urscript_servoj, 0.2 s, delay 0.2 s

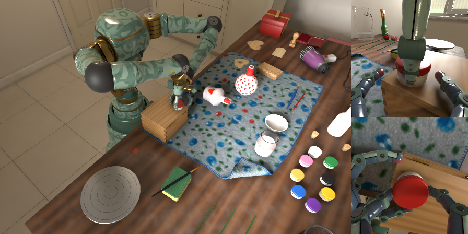R joints 125 28 -110 110 108 -77 143, 385 -47 865, 0 -2 -100, 37 -93 2, 33, tips 0 -21 96, 0 23 96. L joints 103 42 -126 129 -55 -37 -138, 384 -36 853, 47 -88 -7, -88 -47 0, 57, tips 0 35 96, 0 -34 96. Torso joints 227. Camera 751 -527 1463, -41 52 -75, 79 62 0
servoj([2.1799, 0.4964, -1.9171, 1.9132, 1.8880, -1.3459, 2.5042]) # right
rq_move(155) # right
set_thumb([0.000, -0.021, 0.096]) # right
set_index([0.000, 0.023, 0.096]) # right
servoj([1.8057, 0.7363, -2.1998, 2.2574, -0.9599, -0.6390, -2.4025]) # left
rq_move(79) # left
set_thumb([0.000, 0.035, 0.096]) # left
set_index([0.000, -0.034, 0.096]) # left
set_torso([0.227])

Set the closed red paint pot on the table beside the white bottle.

servoj([2.1908, 0.4988, -1.9092, 1.9087, 1.9011, -1.3581, 2.4978]) # right
rq_move(199) # right
set_thumb([0.000, 0.009, 0.079]) # right
set_index([0.000, -0.019, 0.069]) # right
servoj([1.8173, 1.0104, -2.2053, 2.4077, -1.0814, -0.5056, -2.3905]) # left
rq_move(78) # left
